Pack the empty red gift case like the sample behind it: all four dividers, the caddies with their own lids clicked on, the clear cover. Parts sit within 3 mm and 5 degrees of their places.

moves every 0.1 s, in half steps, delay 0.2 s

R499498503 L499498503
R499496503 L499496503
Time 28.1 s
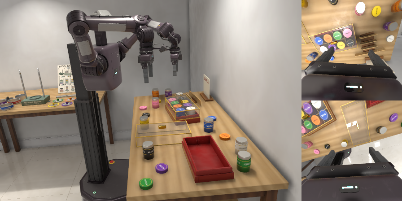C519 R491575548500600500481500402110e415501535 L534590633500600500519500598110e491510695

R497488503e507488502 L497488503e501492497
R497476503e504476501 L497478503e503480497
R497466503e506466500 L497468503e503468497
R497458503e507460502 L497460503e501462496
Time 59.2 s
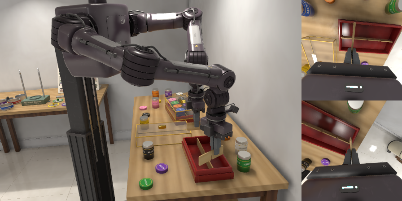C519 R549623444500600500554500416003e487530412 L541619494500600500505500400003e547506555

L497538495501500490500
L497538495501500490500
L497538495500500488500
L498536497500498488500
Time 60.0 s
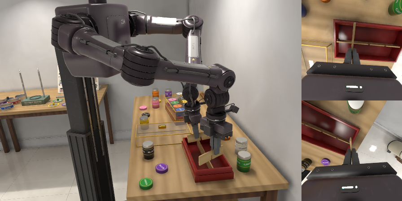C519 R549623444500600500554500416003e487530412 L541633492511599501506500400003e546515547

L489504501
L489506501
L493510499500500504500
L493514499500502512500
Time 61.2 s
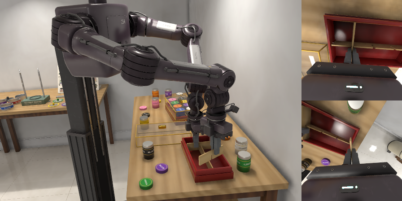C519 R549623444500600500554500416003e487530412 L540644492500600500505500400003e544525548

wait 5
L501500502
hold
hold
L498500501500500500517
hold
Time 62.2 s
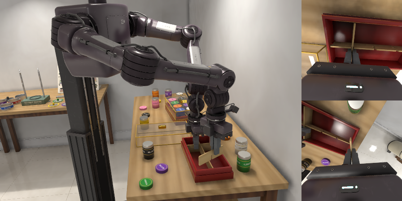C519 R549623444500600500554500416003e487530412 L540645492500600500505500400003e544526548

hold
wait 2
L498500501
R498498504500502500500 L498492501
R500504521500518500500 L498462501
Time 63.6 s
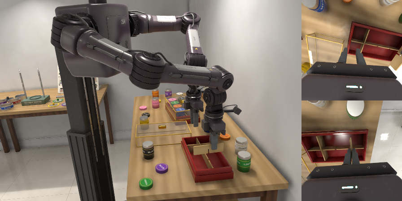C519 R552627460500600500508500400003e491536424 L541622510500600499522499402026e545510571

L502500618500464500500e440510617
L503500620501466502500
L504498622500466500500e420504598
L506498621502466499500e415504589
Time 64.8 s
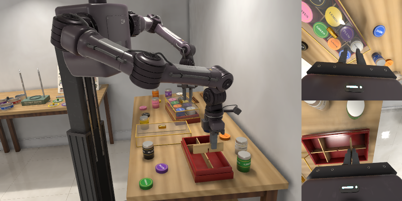C519 R552627461499600500506500400003e491536425 L546621590500600499586500448026e497509628

L504498617500466500500e473504506
L504498617502466499500e486502503
R497500499 L505500619503466501500e499502498
L505504619500466500500
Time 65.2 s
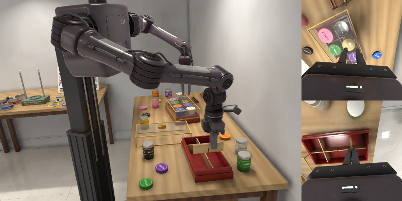C519 R552627461499600500506500400003e491536425 L547621616500600499596500472026e487510631

L506510616500466500500
L503528611502468499500
L504546601502470499500
L504554569502480499500
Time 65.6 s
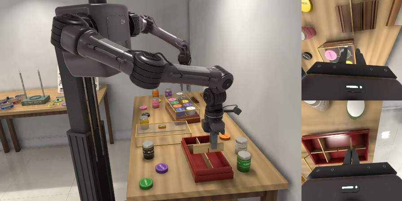C519 R552627461499600500506500400003e492536425 L549623643500600499600500498026e489510631

L501554534502492499500
L496534509
L495510498
hold
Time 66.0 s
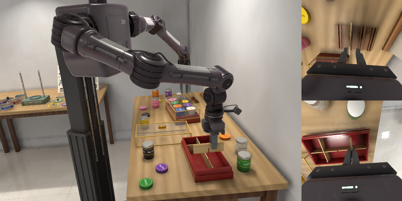C519 R552627461499600500506500400003e491536425 L550634659500600499599500514026e503512626

L495496498500498500500
hold
hold
hold
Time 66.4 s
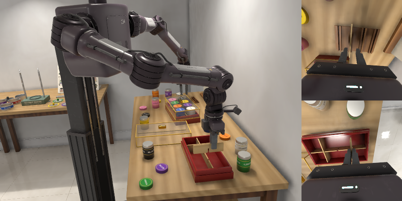C519 R552627461500600500506500400003e491536424 L550636659500600500599500514026e505512625

hold
R496498498 L495496496
R495498496 L495494496
hold
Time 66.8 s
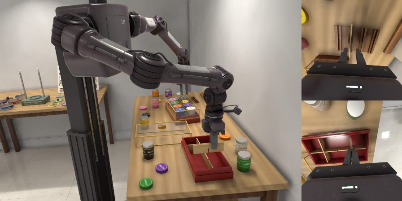C519 R552627461499600500506500400003e491536425 L550636659500600500599500515026e505512625

hold
R497498499
hold
R497502499499500503500
R496510500499500507500
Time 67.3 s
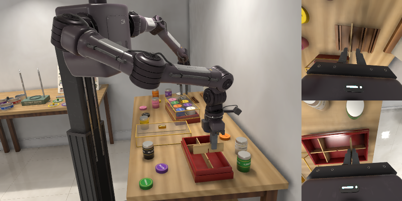C519 R552627461499600500506500400003e491536424 L550636659500600499599500515026e504512625

R496516500500498512500
R496518500499498514500
R496518500500498512500
R495520498
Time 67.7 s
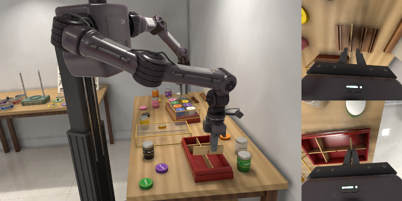C519 R551630461492600499506500400003e493537429 L550636659500600500599500515026e504512625

R496520498
R499512498
R504504500
R504502500
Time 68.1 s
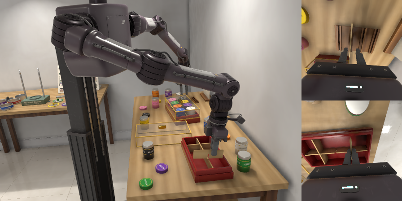C519 R552635461488599499507500400003e495537437 L550636659500600499599500515026e504512625

R503506501498500497500
R500512500500500491500
R499516498502500487500
R496518498503500485500
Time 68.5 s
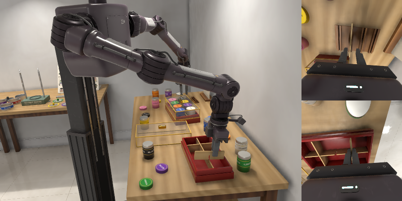C519 R553636461490599498507499400003e496538440 L550636659500600499599500515026e505512625

R495522498502502487500
R495524498501502493500
R496524500500500496500
R496522500
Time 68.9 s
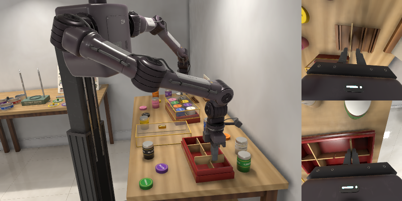C519 R553641461499600500506500400003e492541432 L550636659500600500599500515026e504512625

R495514498
hold
R496500498
hold
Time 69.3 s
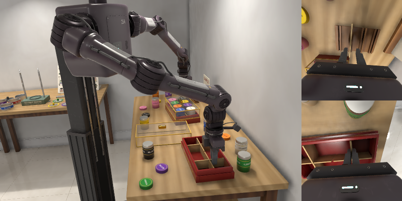C519 R552645461500600500507500400003e491543433 L550636659500600499599500515026e504512625

hold
L494516497
L488536495
L490542494
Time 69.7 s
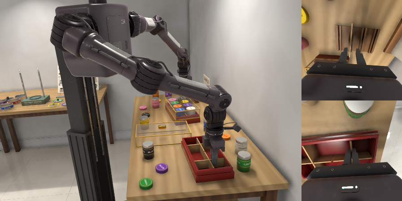C519 R552645461500600500506500400003e491543433 L550636659500600499599500515026e504512625

R497500499500500500517 L495536496502500499474e522530483
L496520498
L495504498
hold
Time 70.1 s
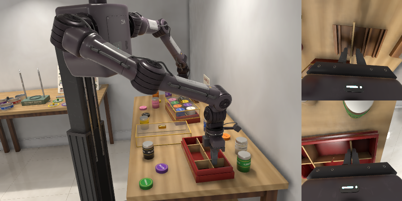C519 R552645461500600500506500400003e491543433 L548645658500600500599500514026e510517622

hold
hold
R496492500 L497490499
R496462500 L497460499
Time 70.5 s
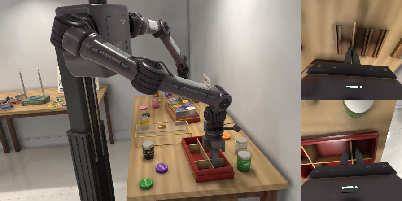C519 R552646461500600500506500400020e491544433 L548646658500600500599500515003e510517622

R489434501500498500540 L497424495
R454438517500492500540 L495398487500504500500
R417460536500488500540e475498448 L492390474498506501500e431464528
R397478545500484500540e474502455 L491410443498514501500
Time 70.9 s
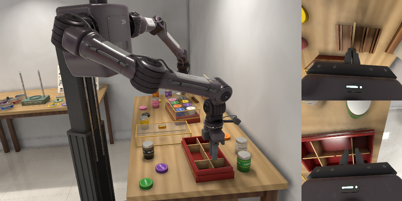C519 R551636462500600500508500400020e491541429 L549635658501600501599499514003e503512626

R391488548500482500540e487486466 L493442410501524502500
R388494550500484500540e495480475 L498472386500530500500
R391494550501484502529e504476486 L496492378498532501500
R389494551501482502500e503490498 L493498373498532501500
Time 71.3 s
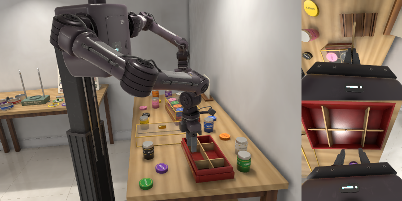C519 R528632472501600499520499402050e486540417 L548618643501600500600499501003e488505631

R389492551501482502500e508496509 L493498373500532500500
R386494551501482502500e514494517 L493498373500532500500
R390494549500482500500e514504524 L491498374500532500500
R408494541500486500500e513508527 L492498376500532500500
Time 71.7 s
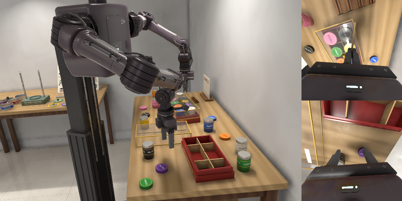C519 R504631483500600500533500405072e486537416 L547618616500600500597500476003e487505631

R429496533501490502500e519496530 L492500376498532501500
R460496518500494500500e519488521 L494500375498532501500
L494498375500532500500
R497500499 L494498375500532500500
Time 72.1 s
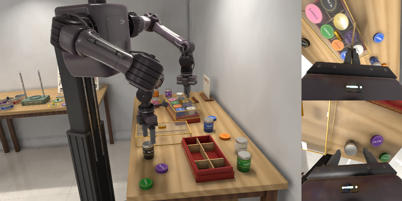C519 R486630492500600500542500409072e490537421 L545618588500600500588500453003e496507629

L491498374500532500500
L491498374499532498500
L492498376499532498500
L492498376498532501500e584526413
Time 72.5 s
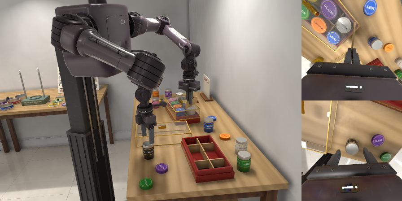C519 R486630492500600500542500409072e491536422 L544618560500600500574500432003e513513620

L494498375500532500500e582518405
L495498377500532500500
L492498376500532500500
L491496374500532500500
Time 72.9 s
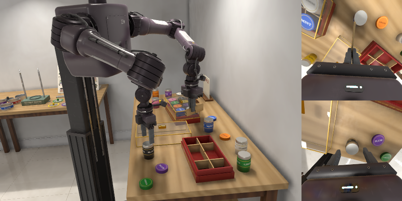C519 R486630492500600500542500409072e491536423 L543618533500600500555500416003e531518602

L491498374499532498500
L492498376499532498500e531502377
L490498377500532500500e524486367
L493504378500532500500e510490368
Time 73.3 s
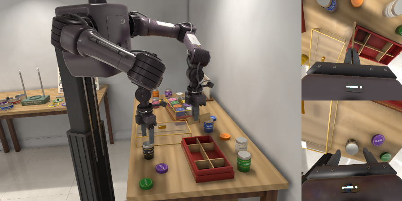C519 R486630492500600500542500409072e491536423 L542618505500600500533500406003e542523577

L493516382499530498500e496504378
R497498499 L492536417499522498500
L495552459500512500500
L498540488
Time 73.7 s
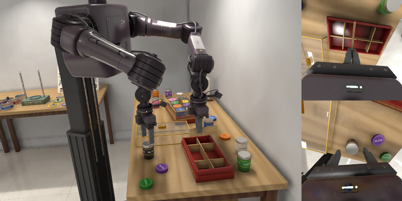C519 R486630492500600500542500409072e491537423 L541620479500600500510500401003e545522549

L498512501497500499500
hold
L499498503
hold
